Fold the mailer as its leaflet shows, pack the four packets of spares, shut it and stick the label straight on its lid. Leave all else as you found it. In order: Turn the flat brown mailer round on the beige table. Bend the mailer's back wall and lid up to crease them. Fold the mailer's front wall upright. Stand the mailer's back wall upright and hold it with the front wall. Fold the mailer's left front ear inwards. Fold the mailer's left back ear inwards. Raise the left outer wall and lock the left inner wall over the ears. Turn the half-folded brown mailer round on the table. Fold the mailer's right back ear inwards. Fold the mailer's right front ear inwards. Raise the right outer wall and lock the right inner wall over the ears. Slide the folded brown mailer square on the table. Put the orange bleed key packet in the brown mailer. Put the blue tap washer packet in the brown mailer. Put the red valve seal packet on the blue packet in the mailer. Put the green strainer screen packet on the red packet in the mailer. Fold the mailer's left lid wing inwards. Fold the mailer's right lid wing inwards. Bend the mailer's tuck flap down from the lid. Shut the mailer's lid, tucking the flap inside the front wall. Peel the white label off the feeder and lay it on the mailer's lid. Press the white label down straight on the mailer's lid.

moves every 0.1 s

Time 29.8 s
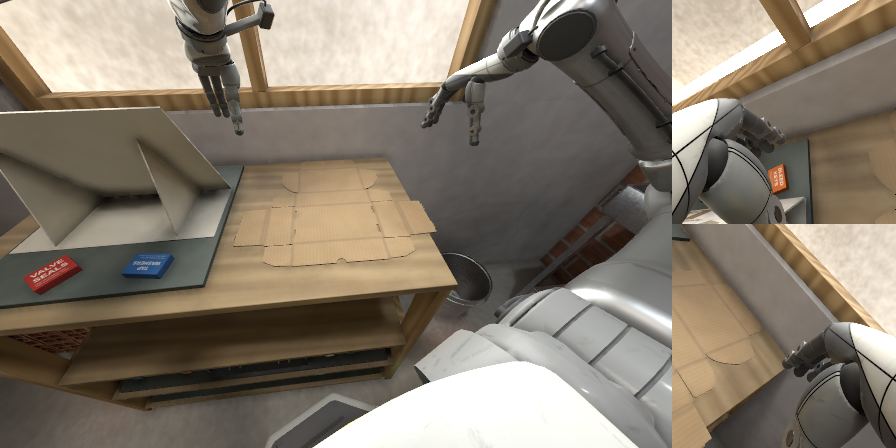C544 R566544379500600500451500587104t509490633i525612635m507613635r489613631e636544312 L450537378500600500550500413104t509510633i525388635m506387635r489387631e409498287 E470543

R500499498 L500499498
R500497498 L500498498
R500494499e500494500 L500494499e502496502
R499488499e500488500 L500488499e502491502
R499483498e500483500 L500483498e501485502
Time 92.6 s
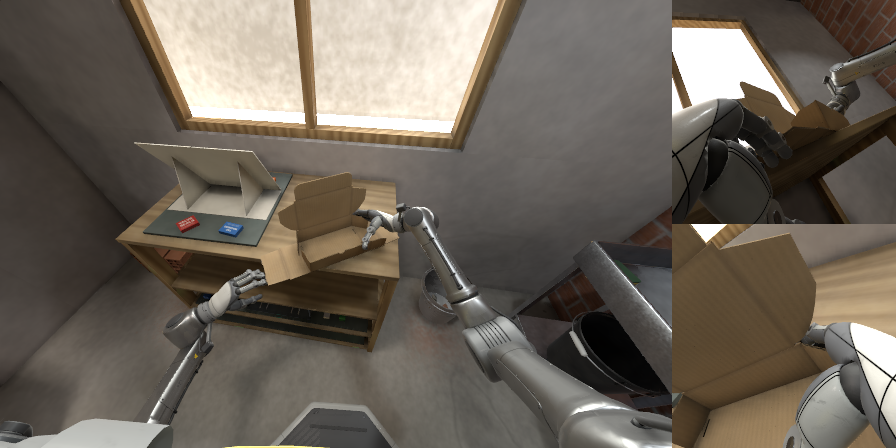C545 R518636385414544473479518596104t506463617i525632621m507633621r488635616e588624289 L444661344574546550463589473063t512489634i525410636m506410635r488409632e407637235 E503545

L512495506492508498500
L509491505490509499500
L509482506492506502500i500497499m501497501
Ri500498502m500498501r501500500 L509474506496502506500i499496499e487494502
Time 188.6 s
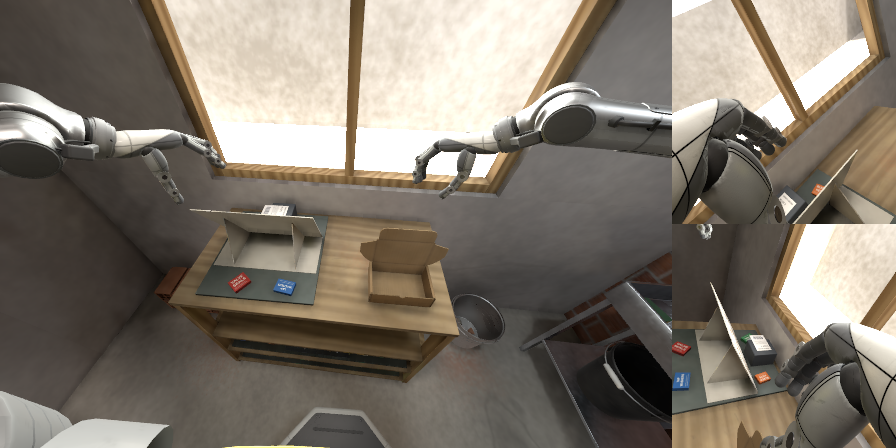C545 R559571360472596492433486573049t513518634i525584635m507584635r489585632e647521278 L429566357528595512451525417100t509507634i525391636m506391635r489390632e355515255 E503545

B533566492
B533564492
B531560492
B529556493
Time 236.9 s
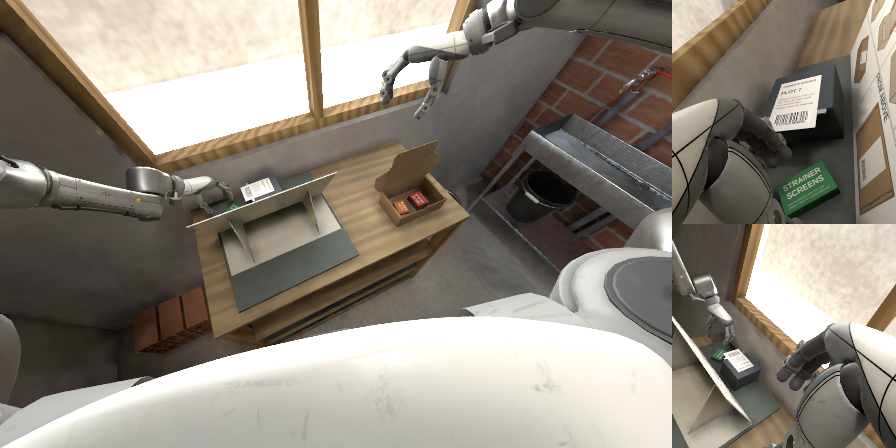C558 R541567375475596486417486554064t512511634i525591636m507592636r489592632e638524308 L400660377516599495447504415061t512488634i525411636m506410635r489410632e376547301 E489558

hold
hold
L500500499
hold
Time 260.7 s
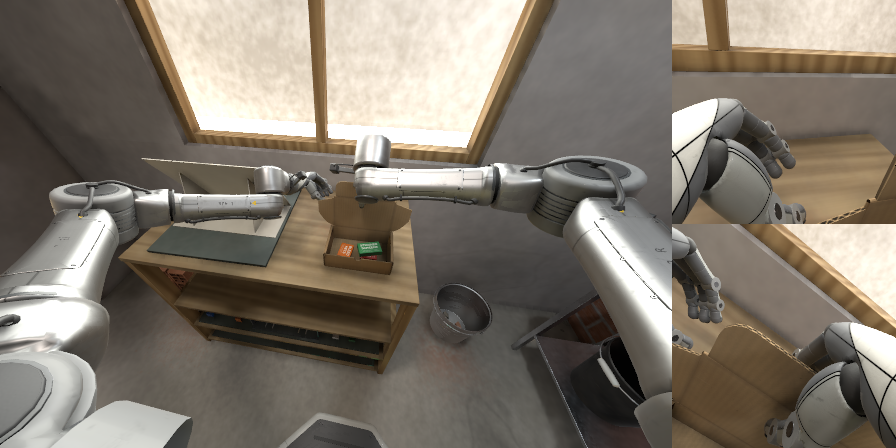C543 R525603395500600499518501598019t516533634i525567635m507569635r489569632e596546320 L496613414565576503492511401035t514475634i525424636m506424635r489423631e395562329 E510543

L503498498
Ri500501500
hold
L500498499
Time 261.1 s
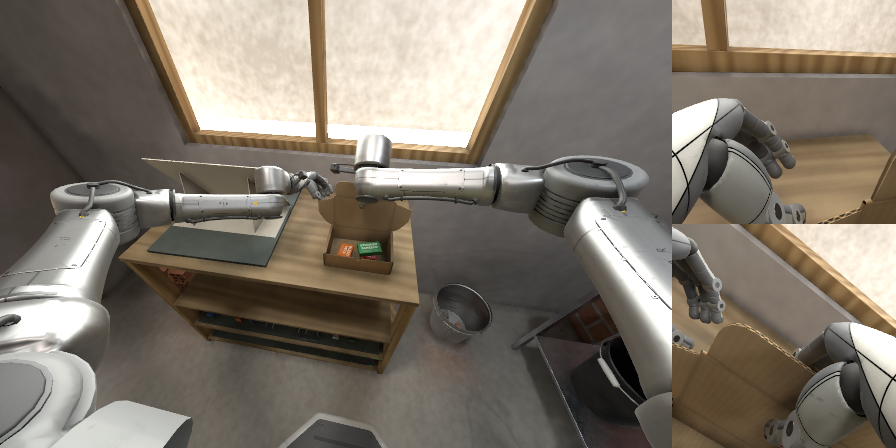C543 R525603394500600499518501598020t516532634i525569635m507569635r489569632e596546320 L497613414565576503492511401035t514475634i525424636m506424635r489423631e395562329 E510543

hold
Rt501504500i500497500m500497500r500496500
Rt501505500i500496500m500496500r500494500 L501499498
Rt501505500i500496500m500496500r500494500
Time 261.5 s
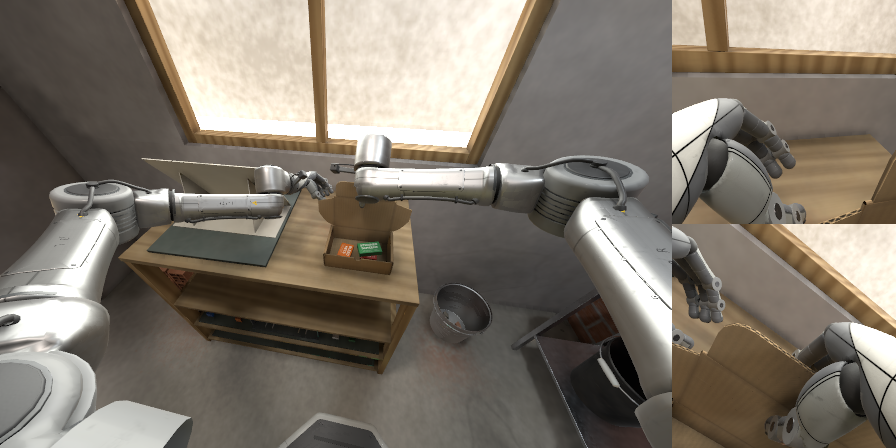C543 R525603394500600499518501598014t516536634i525566635m507566635r489566632e596545320 L496613414565576503492511401035t514475634i525424636m506424635r489423631e395562329 E510543

Rt501505500i500496500m500496500r500494500
Rt501504500i500496500m500496500r500494500
Rt501504500i500495500m500496500r500494500
Rt501504500i500495500m500495500r500495499
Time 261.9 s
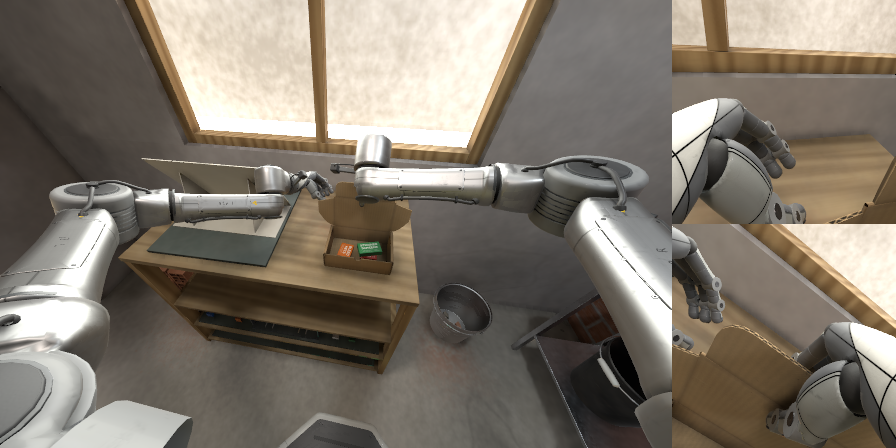C543 R525603394500600499518501598003t517541635i525560635m507561635r489558632e596545320 L496613414565576503492511401035t514475634i525424636m506424635r489423631e395562329 E510543

Rt500502500i500495500m500495500r500499499
Rt500499500i500495500m500495500
Rt501508497i499497498m500499499r500498499
Rt503523491i498491495m499497497r500497499
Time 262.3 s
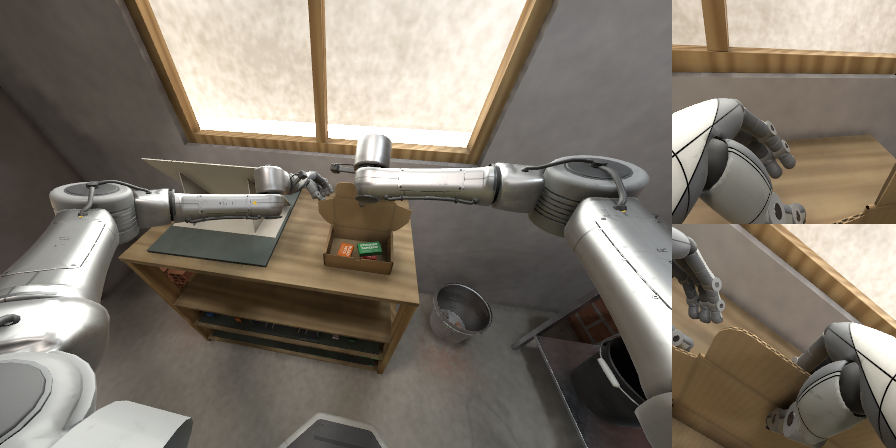C543 R525603394500600499518501598000t517541634i525557635m507558635r489557631e596545320 L496613414565576503492511401035t514475634i525424636m506424635r489423631e395562329 E510543

Rt504535483i497485492m499493495r500496498
Rt504535482i496483491m499491495r500495498
Rt504534483i495483492
Rt504534483r500495498
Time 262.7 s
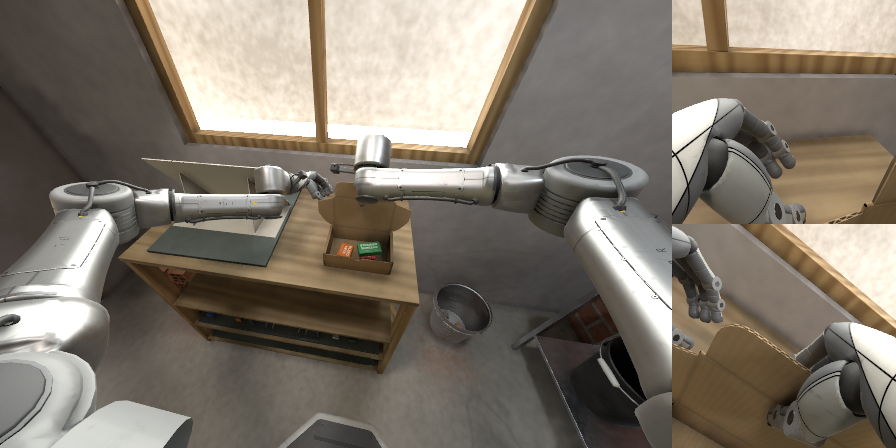C543 R525603394500600499518501598000t517544634i526557635m506557634r488557631e596546320 L496613414565576503492511401035t514475634i525424636m506424635r489423631e395562329 E510543

Rt504534483
R501499499t504533483i496482491r500494498 L500499497
R502501500499500500500t504533483 L498499494
R502503501498500500500t504533483 L494499487
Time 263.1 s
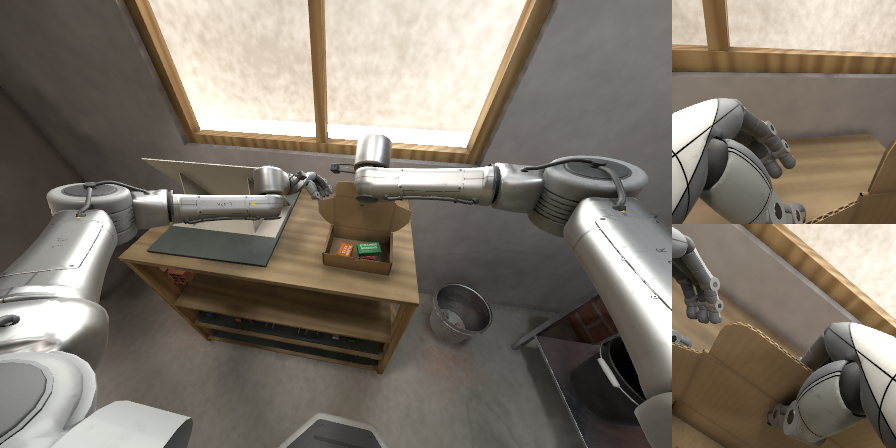C543 R525603395500600498517502598000t517544634i519557634m505557634r488557631e596546320 L496613412565576503492511401034t515474634i525424636m506424635r489423631e395562329 E510543

R501504501498500501500t503533483 L490498479t500501500
R501505500t503533483 L492498471
R501505500499501500500t503533483 L499498468
Rt503533483 L510499470t499503501
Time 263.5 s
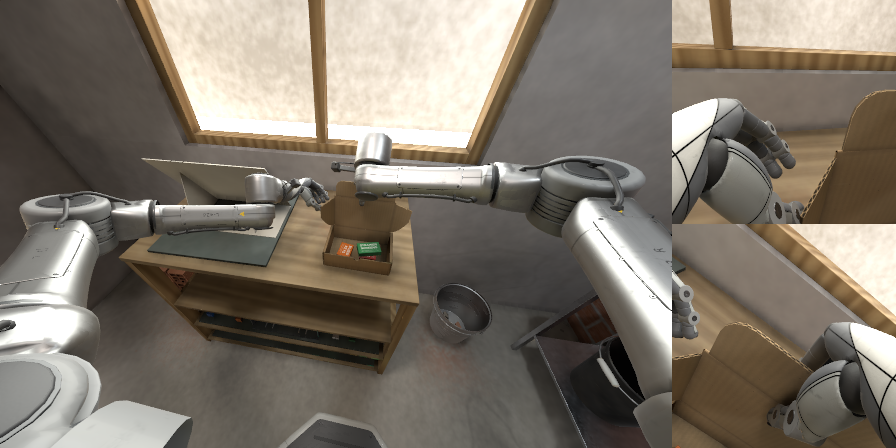C543 R525603396500600497517503598000t517544634i519557634m505557634r488556631e596546321 L493612402565576503492511401033t515473634i525424636m506424635r489423631e388564324 E510543

Rt502533483 L520500474e502508500
Rt502533483i502482492r501494497 L528500481t499505501
Rt502533483 L533500488
Rt501533483 L528499495t499504500
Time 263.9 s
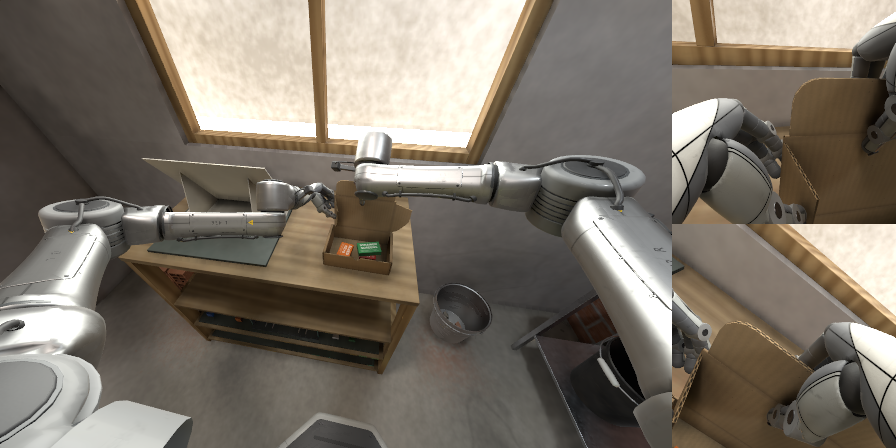C543 R525603396500600497517503598000t517544634i525557635m505557634r489556631e595546321 L504612395565576503492511401037t514476635i525423636m506423636r489423631e391567325 E510543

Rt501533483i497484492 L516499498
Rt501533483i497485493m500492496r500495498
Rt501533483i498484492
Rt501533483i499483492r500494497 Lt500499500
Rt501533483i497484492
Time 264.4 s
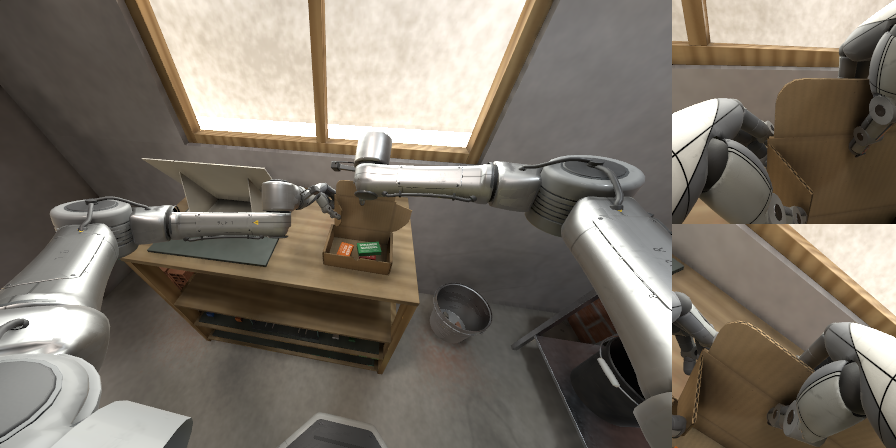C543 R525603396500600497518503598000t518544634i524557635m506557634r489557631e595546321 L506612395565576503492511401038t514477634i525423636m506424636r489423631e393568327 E510543

Rt501533483 Lt500497500i500503500m500502500r500502500
Rt500533483 L503500500t501494500i500506500m500506500r500505500
Rt500533483i502481491r500495498 L504501501t501493500i500506500m500502500r500505500
Rt500533483 L505502502t500497499i500502499r500505500
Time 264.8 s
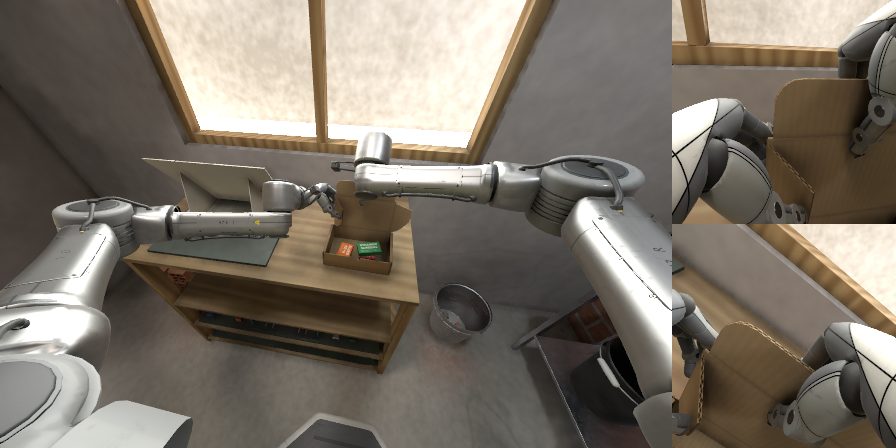C543 R525603396500600497517503598000t518544634i519557634m506557634r489557631e595546321 L506612395565576503492511401032t514475635i525427636m506426636r489427631e394569327 E510543

Rt500533483 L505502502t501485496i499508497m500504498r500505500
Rt499532483i500483492r500494497 L505502502t503473491i498514495m500508497r500504499
Rt499532483 L505502502t503470490i498516495m500509497r500506498
Rt499532483i499484493 L505502502t501479492i499515495r500508498
